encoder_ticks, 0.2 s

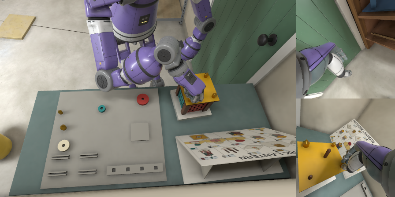R joints 60 15 -36 123 24 -97 24, 480 -3 1001, 12 6 -99, 87 47 14, 4, tips 15 36 124, 24 53 125, 7 57 126, -10 42 61. L joints 31 35 -96 62 -17 -55 158, 168 302 471, -5 -6 -100, -64 -77 8, 40, tips 15 -19 124, 21 -74 125, 4 -74 125, -12 -75 122. Torso joints 449. Base. Camera 682 -299 1572, -41 22 -89, 43 90 2
2736,2218,1641,3453,2326,939,2317,4,15,36,124,24,53,125,7,57,126,-10,42,61,2403,2447,959,2755,1850,1424,3843,40,15,-19,124,21,-74,125,4,-74,125,-12,-75,122,449,0,0,2048

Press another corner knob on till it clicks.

2726,2222,1637,3445,2321,951,2314,0,16,41,122,24,51,124,6,51,123,-10,42,61,2404,2448,959,2758,1851,1423,3841,40,15,-19,124,21,-74,125,4,-75,125,-12,-75,122,449,0,0,2048
